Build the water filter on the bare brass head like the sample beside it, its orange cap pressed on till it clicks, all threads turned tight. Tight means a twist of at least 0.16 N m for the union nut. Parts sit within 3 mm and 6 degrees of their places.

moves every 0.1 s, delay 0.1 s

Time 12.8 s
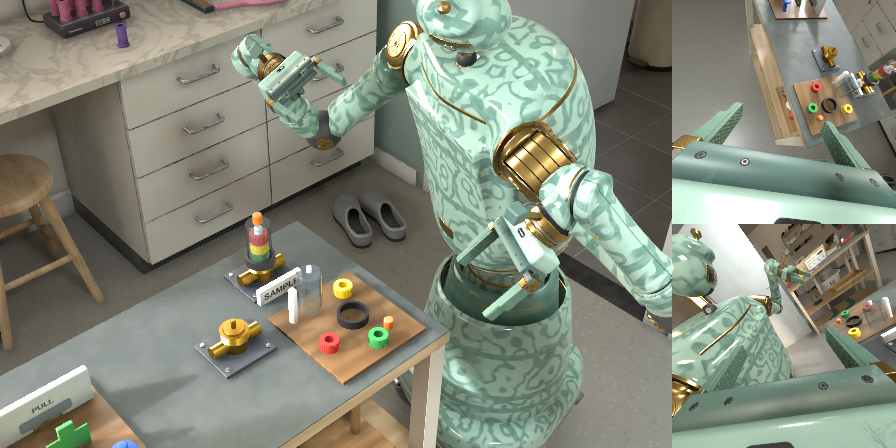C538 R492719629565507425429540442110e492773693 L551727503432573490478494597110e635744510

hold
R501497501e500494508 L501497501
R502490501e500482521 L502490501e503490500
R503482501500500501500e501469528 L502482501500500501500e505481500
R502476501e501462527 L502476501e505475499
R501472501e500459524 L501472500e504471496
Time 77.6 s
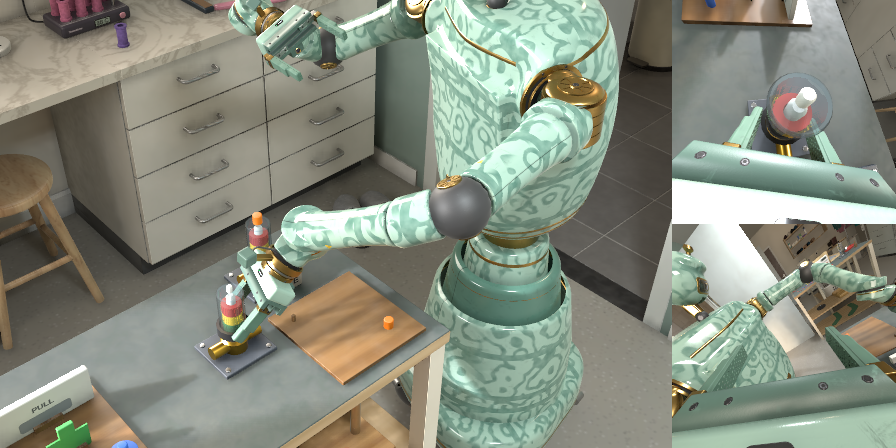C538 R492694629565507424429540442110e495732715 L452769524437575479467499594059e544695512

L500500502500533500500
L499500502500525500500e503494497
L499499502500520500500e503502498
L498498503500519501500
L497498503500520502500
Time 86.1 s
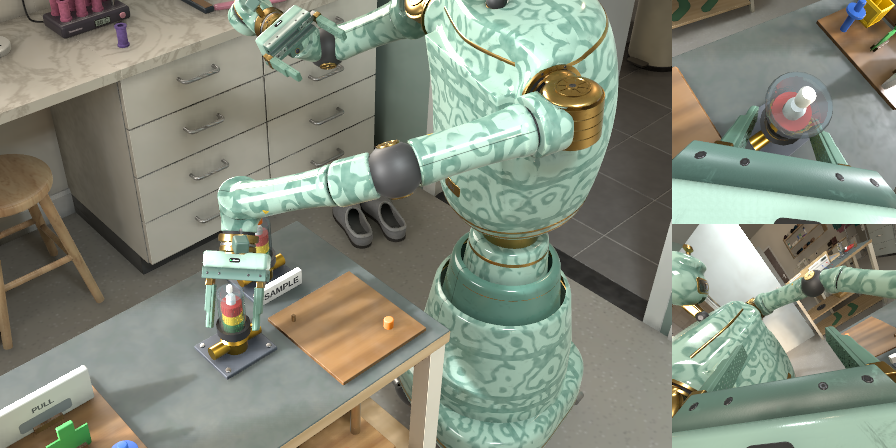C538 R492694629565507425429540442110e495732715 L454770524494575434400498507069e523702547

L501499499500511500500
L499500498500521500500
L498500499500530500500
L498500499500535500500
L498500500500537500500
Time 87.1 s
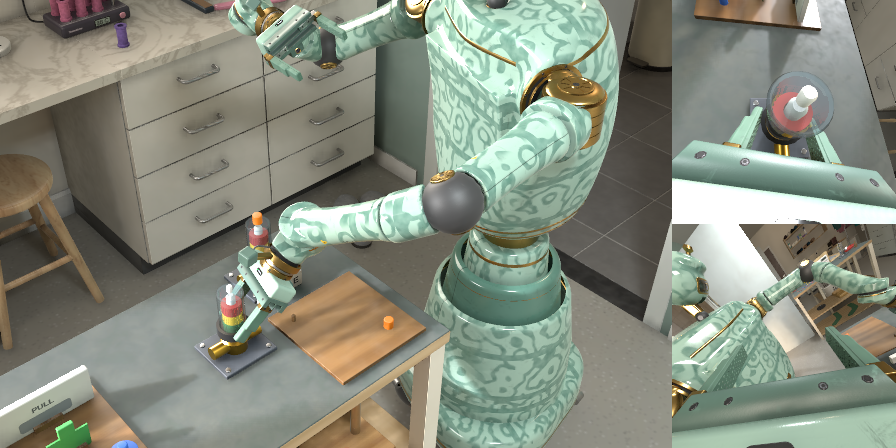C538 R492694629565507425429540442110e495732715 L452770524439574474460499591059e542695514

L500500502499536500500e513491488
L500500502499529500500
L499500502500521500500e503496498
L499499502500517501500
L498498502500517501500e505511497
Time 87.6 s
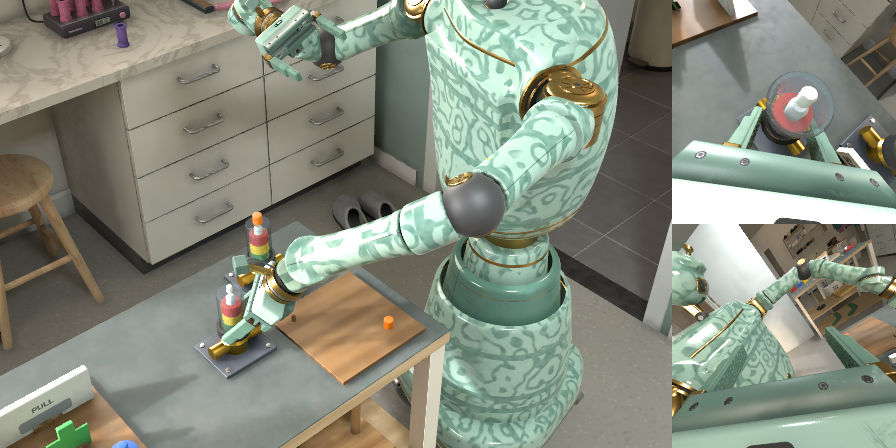C538 R492694629565507425429540442110e495732715 L452770525434574512516499599059e549691508

L498498503499519501500
L497497503499521502500
L497497503500522502500e505532502
L498497503500524502500
L498497502500528501500
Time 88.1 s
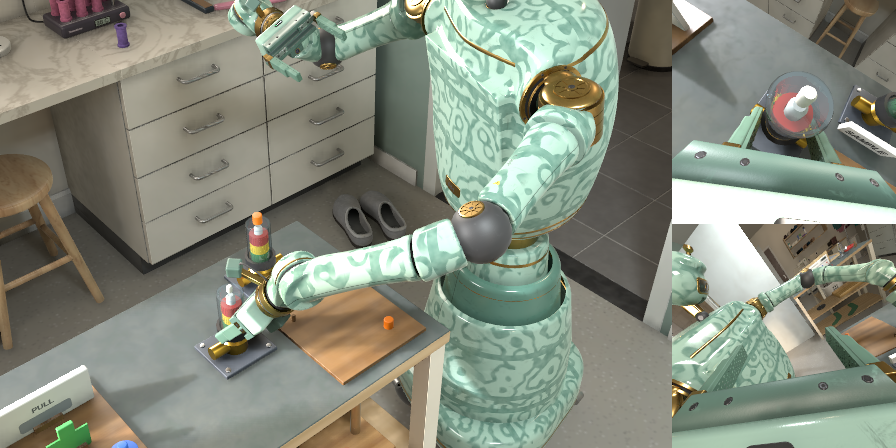C538 R492694629565507425429540442110e495732715 L453770525442575533549499587059e552702507

L498497503500529501500
L498497503500522502500
L498497503500512502511
L498497502500500502500
L498498501500488501500
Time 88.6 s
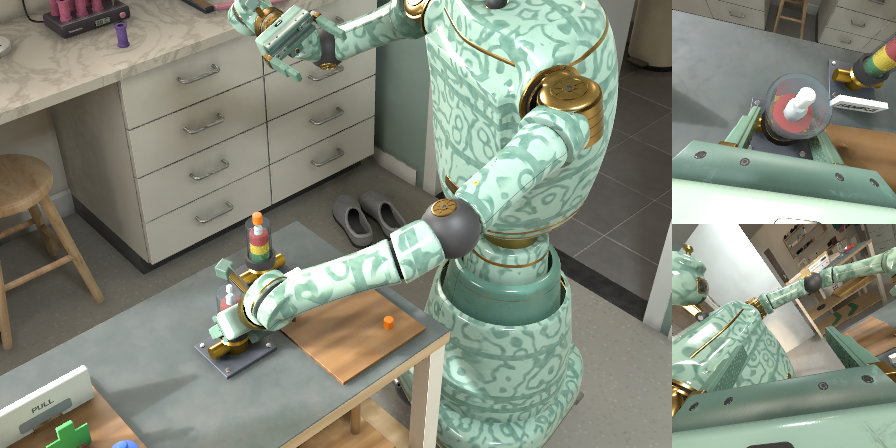C538 R492694629565507425429540442110e495732715 L452769526458574552578500563070e542708516

L500501498500476500500
L500500498500470500500
L500499499500473500500
L500499499500476500500
L500500499501477500500
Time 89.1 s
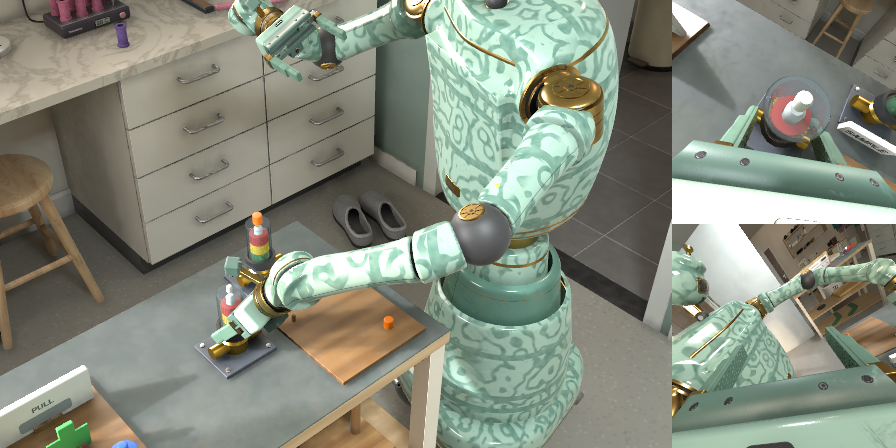C538 R492694629565507425429540442110e495732715 L452769526440574529544501590070e552704507

L501500498501478500500e496479500
L501499499501479500500
L500499500501479500500e496495502
L499499500500477500500
L499499498500471500500
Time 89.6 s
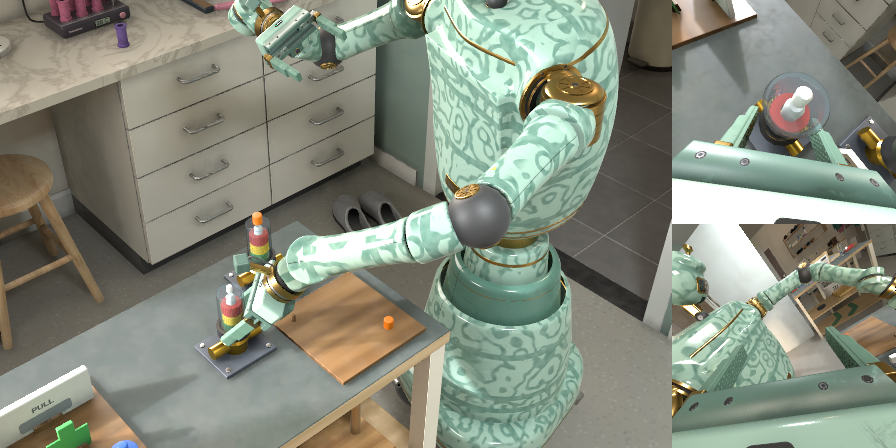C538 R492694629565507425429540442110e495732715 L452770526433574504506499600070e551696507

L499498497500465500500
L500499497500462500500
L501499498500462500500e473501524
L502500498500462500500e468493530
L502500497499462500500e465489537
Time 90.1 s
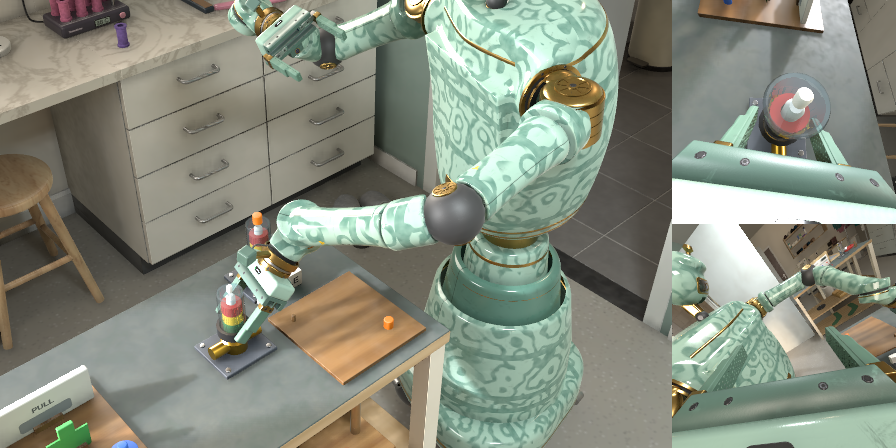C538 R492694629565507425429540442110e495732715 L452770524447574460438498578070e539698517

L502500497499461499500
L502499498500462499500
L503499499500463500500
L503499500500467500500
L503499501500476499500
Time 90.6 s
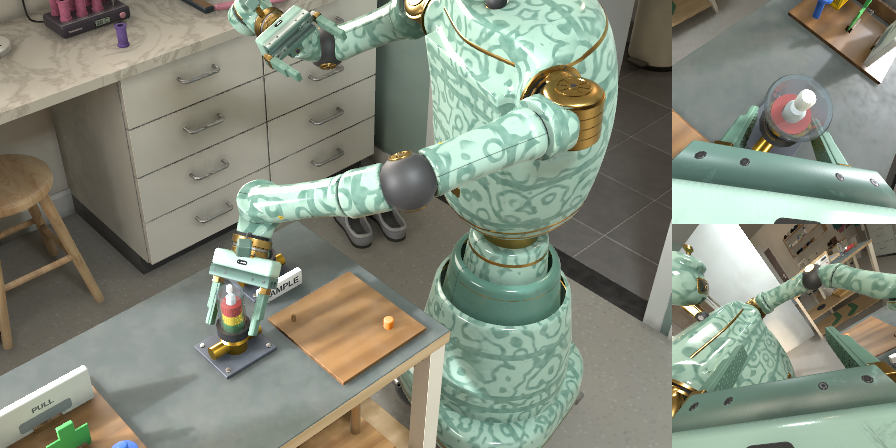C538 R492694629565507425429540442110e494732715 L453770523481574436404498527070e527699535

L503500501500486499486
L501500500500499500500
L500500500500510500500
L498500499500522500500
L498500500500531500500
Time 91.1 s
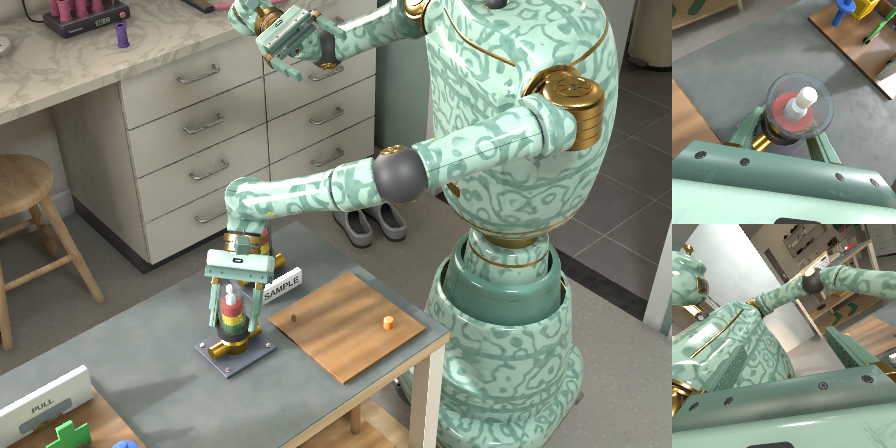C538 R492694629565507425429540442110e494732715 L454770524486575435402499520058e524701542

L498500500500536500500
L498500500500537500500
L498500501500538500500
L498500501500539500500e528495466
L499500501500539500500
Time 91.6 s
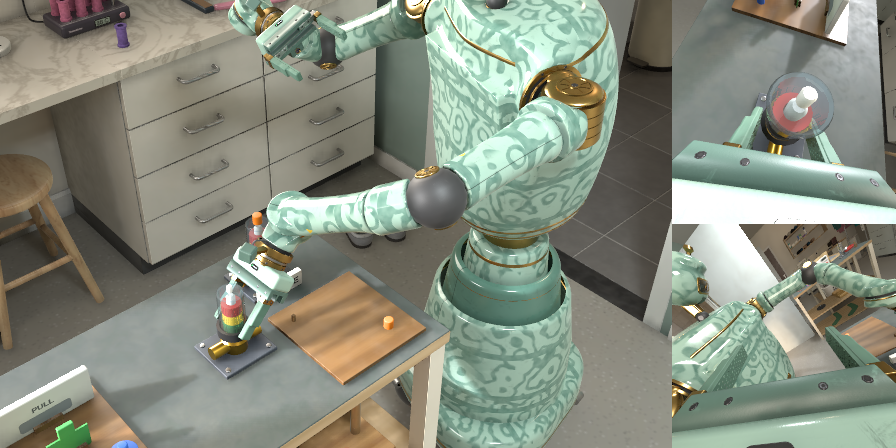C538 R492694629565507424429540442110e495732715 L453770524448574458436499577058e537697520

L499500502500538500500
L499500502499537500500
L500500502499536500500
L500500502500530500500
L500500502500523500500e503495498
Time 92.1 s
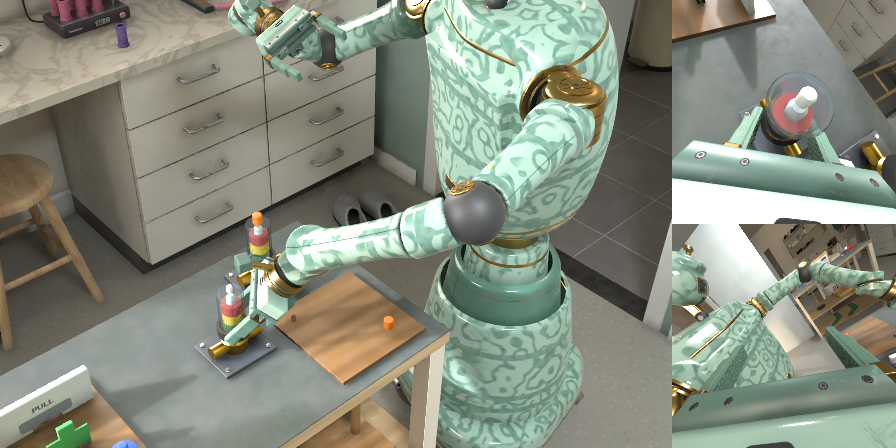C538 R492694629565507424429540442110e495732715 L452770525433574501500499600058e549695508

L499499502500519501500e504505498
L499498502500518501500
L498498503499520501500
L498498503499522501500
L498497503500522501500e501528505
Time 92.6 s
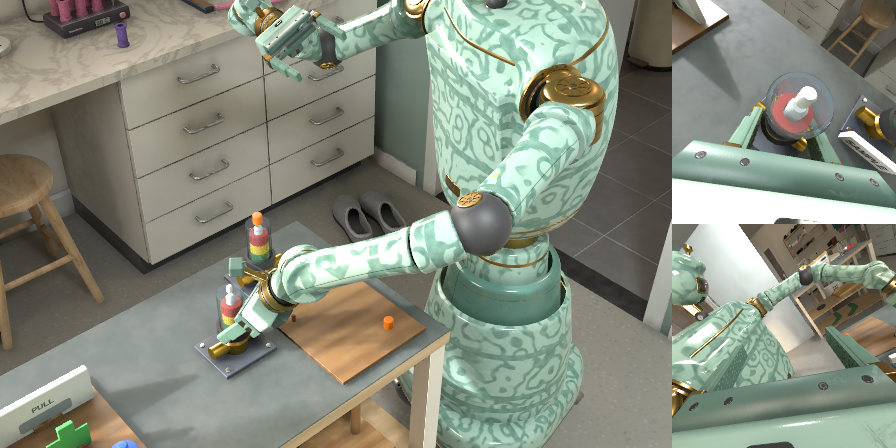C538 R492694629565507425429540442110e495732715 L452770525439574528541500591058e552701507

L499497502499526501500
L499498502499530501500
L499497502500527502500
L499497502501519502511
L498497502500506502500
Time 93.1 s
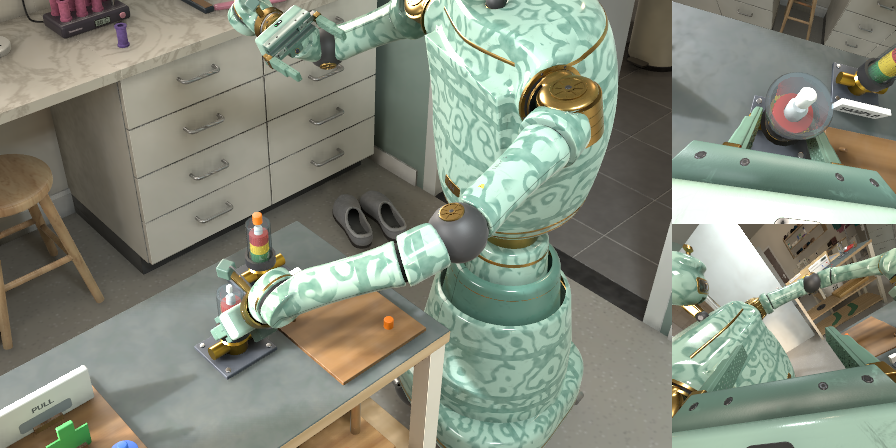C538 R492694629565507424429540442110e495732716 L453770526457574551576500565058e545708514

L498498501500494501500
L500501498499482500500
L499500497499472500500
L500498499500470500500
L500499500501473500500e514489487
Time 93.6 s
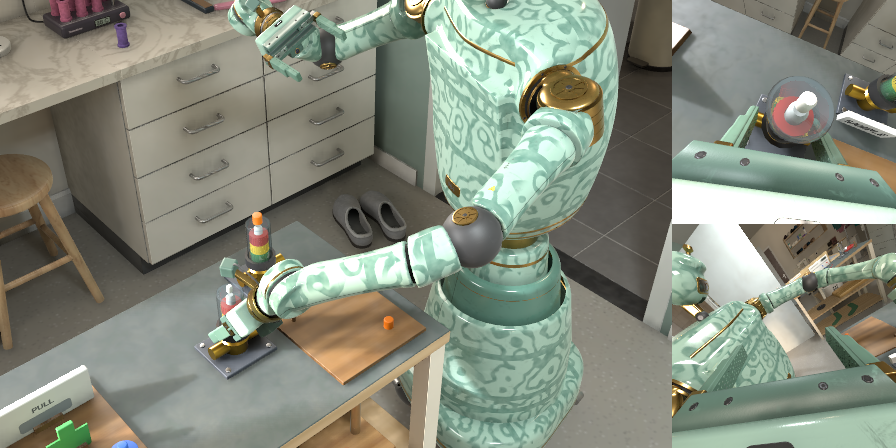C538 R492694629565507425429540442110e495732715 L452770525444575537556501583069e550707510

L500500499501476500500
L500500499501476500500
L500499499501476500500e499490499
L500499500500476500500
L500500498500473500500
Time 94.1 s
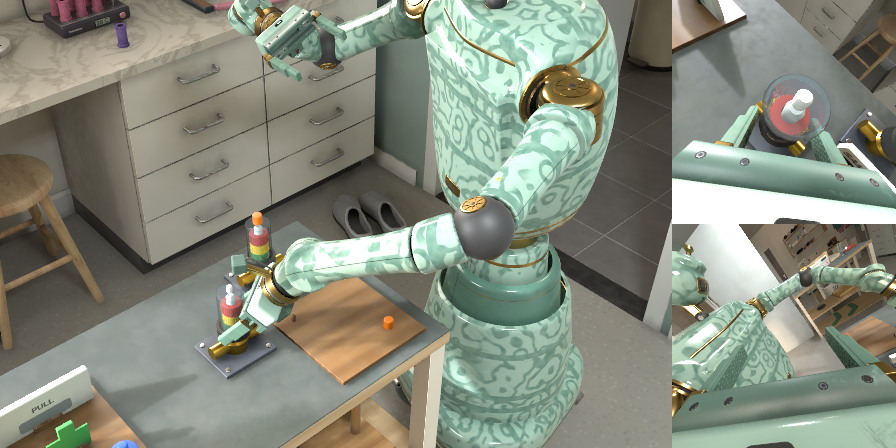C538 R492694629565507425429540442110e495732715 L452770525434574510514499599069e553700506

L500499498500468500500e491505508
L500499497500464501500
L500498497500462501500e477503519
L501500497500461500500e470496525
L501500498500461499500e465485532
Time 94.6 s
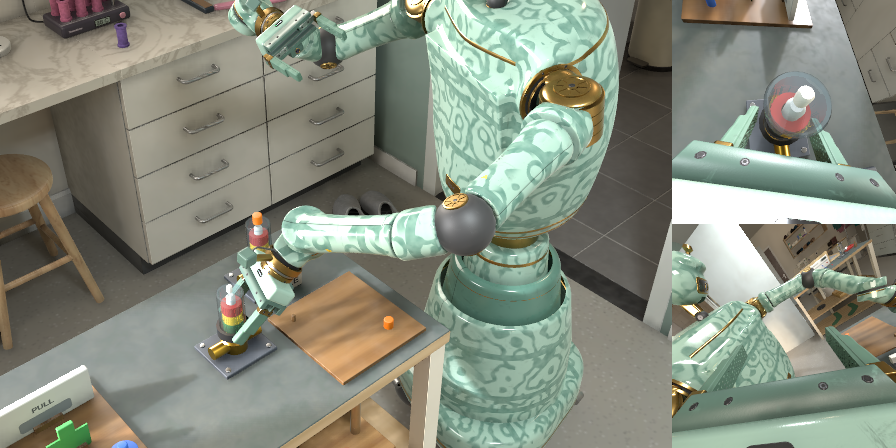C538 R492694629565507425429540442110e495732715 L452770525440574470454498589069e547703511

L502500498500461499500e462482540
L503499497499462499500e465485544
L503498497499462499500
L502499498499463499500
L502499500500468500500
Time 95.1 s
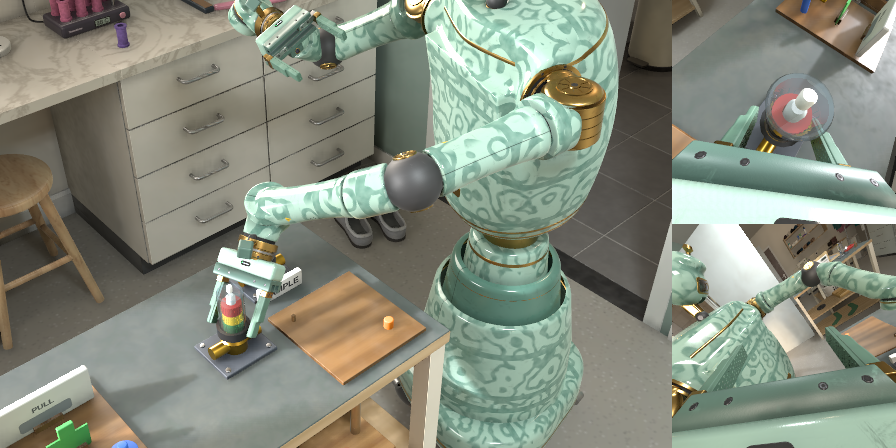C538 R492694629565507425429540442110e495732715 L453770523474574438407498537069e529697532

L503499502500478500500
L503499501500487500500
L502500500500494500500
hold
hold
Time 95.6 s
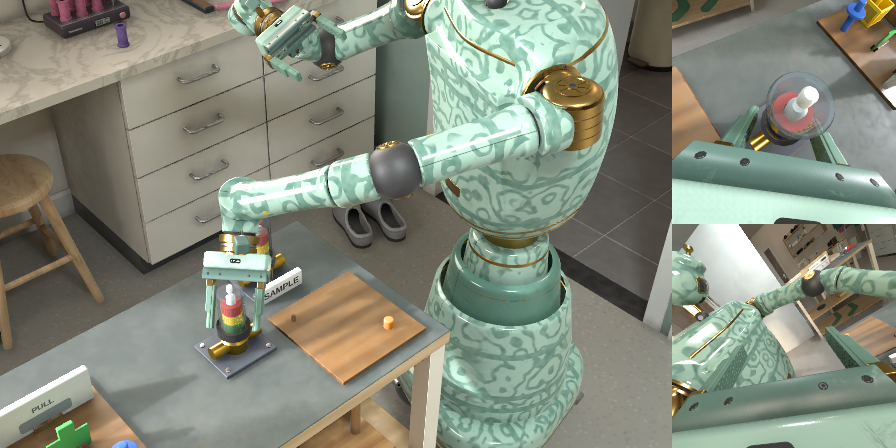C538 R492694629565507425429540442110e495732715 L454770524494575434400498507069e523702547

hold
L500499500500505500486
L500499499500512500500
L499499499500521500500
L499499499500529500500
L498499499500535500500
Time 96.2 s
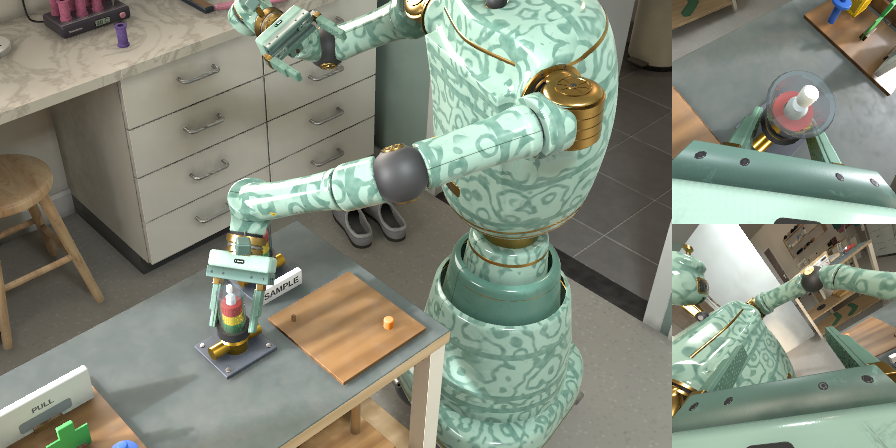C538 R492694629565507425429540442110e495732715 L454770524482575436403498525059e525699539

L498499500500537500500
L498499500500537500500
L499499500499537500500e526494467
L499499501499538500500
L499499501499538500500
